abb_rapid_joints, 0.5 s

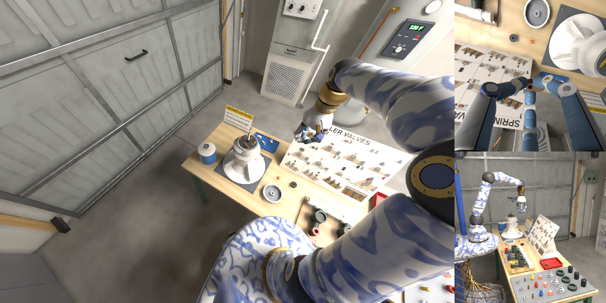R joints -1 15 23 94 -6 72 -50, 472 145 1031, 1 1 -100, 28 96 1, 10, tips 0 -12 146, 12 7 147, -12 7 146. Torso joints 470. Base. Camera 0 190 1484, 48 31 -82, 54 -84 0
MoveAbsJ [-0.5,14.7,22.6,94.4,-5.7,71.6,-49.6], vmax, fine, tool0;
g_MoveTo 10.2;
Set_thumb [0.0,-12.5,146.5];
Set_index [11.6,6.5,147.0];
Set_middle [-11.8,6.7,146.4];
Set_torso [470.4];
Set_base [0.0,0.0,0.0];

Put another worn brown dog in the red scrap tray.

MoveAbsJ [12.4,14.0,17.5,100.9,-4.6,65.5,-72.8], vmax, fine, tool0;
g_MoveTo 0.0;
Set_thumb [0.0,-7.5,144.4];
Set_index [5.6,2.5,144.1];
Set_middle [-6.3,2.7,143.4];
